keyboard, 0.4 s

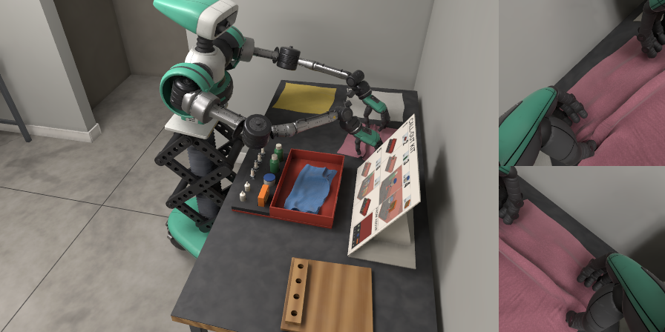R 416 958 1243, 8 99 7, 98 -6 -20, 47, tips 15 14 124, 21 75 125, 4 76 125, -13 76 122, -27 78 109. L 483 957 1418, 2 99 -11, -85 7 52, 36, tips 15 -21 125, 21 -72 125, 4 -72 125, -12 -72 122, -28 -75 109. Base. Camera 975, -3 63 78, 100 5 0

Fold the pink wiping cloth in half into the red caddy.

R> x19 thumb 0 3 -1 L> a4 w2 j1 z26 thumb -1 7 -1 index 0 -4 0 middle 0 -3 0 ring -1 -4 0 little -1 -4 0
